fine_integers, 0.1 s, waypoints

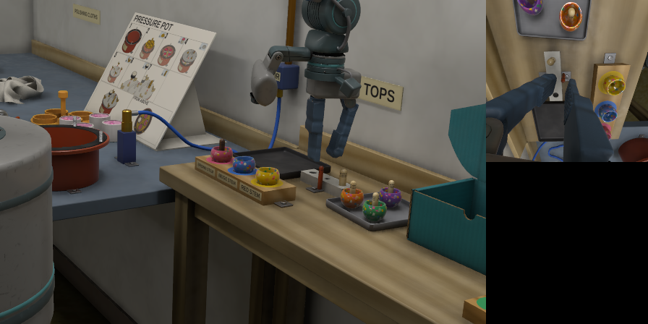R 618 -235 69, -1 1 -100, -80 60 1, 20. Camera -554 -955 442, 77 58 -28, 61 -79 5
61780,-23534,6916,13976,-28074,-211,1995

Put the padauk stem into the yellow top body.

61831,-23589,6572,13969,-28095,-115,1995
